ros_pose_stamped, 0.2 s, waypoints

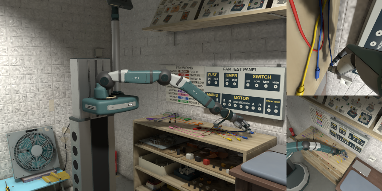R 662 583 37, 81 4 -59, -5 100 0, 1, tips 15 35 124, 16 57 126, 6 45 64. Base. Camera 1301 -877 457, -72 68 -14, 69 72 -1
pose: {position: {x: 0.6623, y: 0.5829, z: 0.0373}, orientation: {x: -0.021, y: 0.891, z: 0.011, w: 0.453}}
gripper: {position: 0.0013}
thumb: {thumb_x: 0.0149, thumb_y: 0.0348, thumb_z: 0.1243}
index: {index_x: 0.0159, index_y: 0.0573, index_z: 0.1258}
middle: {middle_x: 0.0065, middle_y: 0.0448, middle_z: 0.0641}
base: {forward: 0.0000, left: 0.0000, turn_left: 0.000}

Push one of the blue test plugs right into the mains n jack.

pose: {position: {x: 0.6624, y: 0.5829, z: 0.0378}, orientation: {x: -0.020, y: 0.891, z: 0.011, w: 0.454}}
gripper: {position: 0.0000}
thumb: {thumb_x: 0.0159, thumb_y: 0.0423, thumb_z: 0.1222}
index: {index_x: 0.0169, index_y: 0.0504, index_z: 0.1237}
middle: {middle_x: 0.0065, middle_y: 0.0449, middle_z: 0.0640}
